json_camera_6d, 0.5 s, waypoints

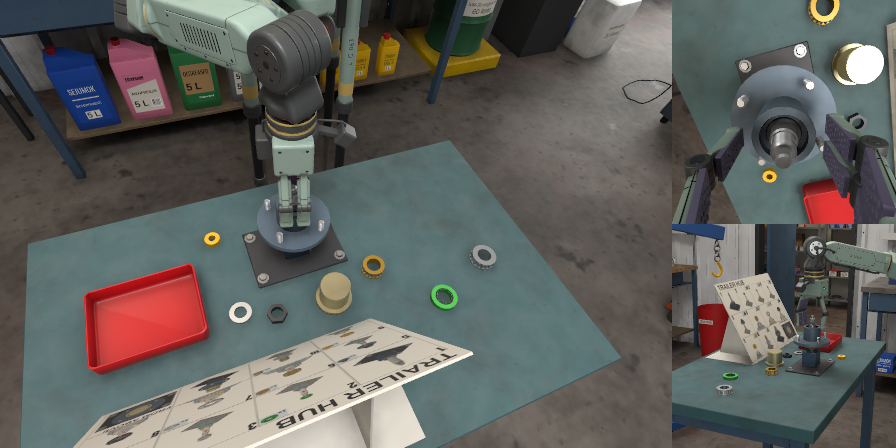R -67 -43 629, -7 58 81, 12 81 -57, 73. Base. Camera 642, 7 -58 -81
{"arm": {"position": [-0.067, -0.043, 0.629], "rotation": [0.990, -0.058, 0.129, 0.122, 0.812, -0.571], "gripper": 0.073}, "base": [0.000, 0.000, 0.000]}

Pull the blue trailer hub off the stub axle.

{"arm": {"position": [-0.068, -0.035, 0.640], "rotation": [0.990, -0.057, 0.130, 0.122, 0.811, -0.573], "gripper": 0.073}, "base": [-0.001, 0.000, 0.000]}
